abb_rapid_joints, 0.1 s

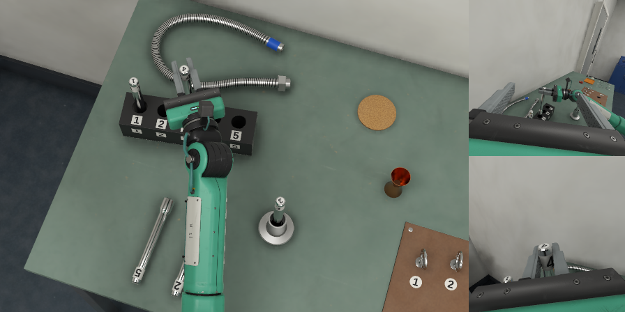R joints 15 -7 -4 94 -142 26 -42, 744 -95 278, 93 37 -1, 37 -93 1, 19. L joints 25 34 -1 112 100 -63 140, 595 216 485, 41 -91 -7, -91 -41 -3, 110. Torso joints 817. Camera 44 -288 1675, 35 5 -94, 11 -99 -1
T_ROB_R: MoveAbsJ [14.9,-7.3,-3.9,93.9,-142.1,26.2,-41.7], vmax, fine, tool0;
T_ROB_R: g_MoveTo 19.3;
T_ROB_L: MoveAbsJ [25.2,34.4,-0.8,112.0,100.3,-63.5,139.9], vmax, fine, tool0;
T_ROB_L: g_MoveTo 110.0;
Set_torso [816.5];

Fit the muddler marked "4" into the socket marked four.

T_ROB_R: MoveAbsJ [14.4,-8.5,-0.9,96.1,-145.1,27.5,-40.5], vmax, fine, tool0;
T_ROB_R: g_MoveTo 0.0;
T_ROB_L: MoveAbsJ [25.2,34.4,-0.9,112.0,100.2,-63.4,139.9], vmax, fine, tool0;
